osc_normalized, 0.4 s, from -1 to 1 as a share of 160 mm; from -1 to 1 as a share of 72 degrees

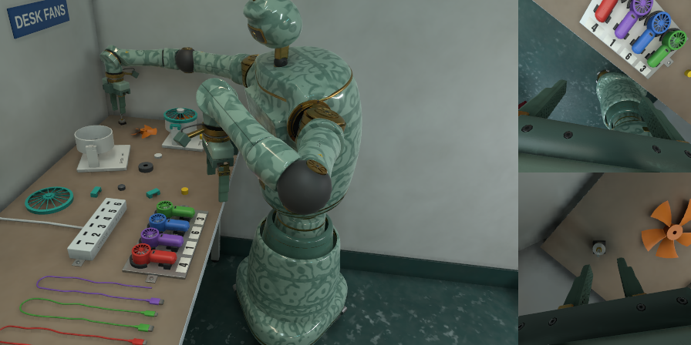R 580 -595 74, 1 0 -100, -59 80 0, 38. L 369 235 205, 0 0 -100, 0 -100 0, 110. Base. Camera 555 994 707, -31 -80 -51, -95 32 7

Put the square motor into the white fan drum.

[-0.040, -0.085, -0.184, 0.000, 0.000, 0.000, 0.30, 0.000, 0.000, 0.000, 0.000, 0.000, 0.000, -1.00, 0.000, 0.000, 0.000]
